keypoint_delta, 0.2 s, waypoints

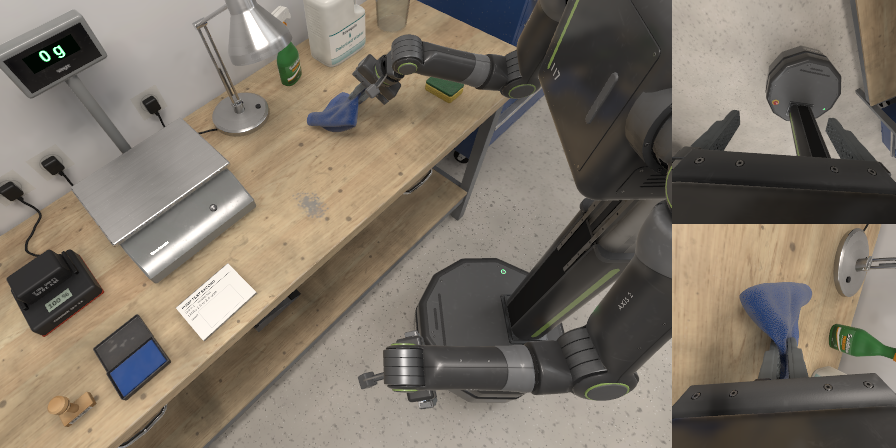R -4 745 837, -56 78 27, -70 -63 34, 9. L 117 891 174, 28 95 17, -14 -13 98, 110. Camera 1743, -7 85 51, 100 8 0

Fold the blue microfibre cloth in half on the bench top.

R528522486490490505497494501 L500500500
